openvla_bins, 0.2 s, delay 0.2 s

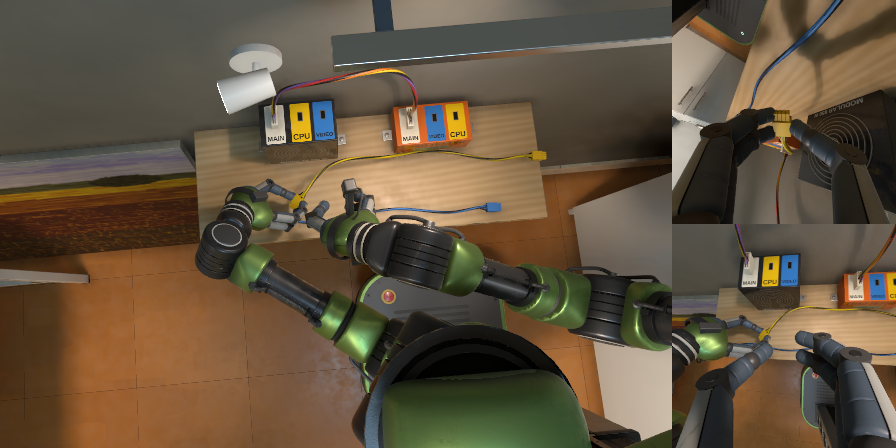R 2 -32 867, -18 -40 90, 97 -20 10, 24, tips 0 -21 146, 12 20 147, -12 20 146. L -85 -44 1036, 62 -13 77, -52 -80 29, 13, tips 0 14 144, 12 -17 146, -12 -16 146. Base. Camera 1952, 0 -13 -99

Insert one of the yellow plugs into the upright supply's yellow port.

124 127 129 131 123 122 50 128 128 128 128 128 128 128 128 128 133 122 119 148 148 136 0 128 129 129 128 128 128 128 128 128 128 128 128
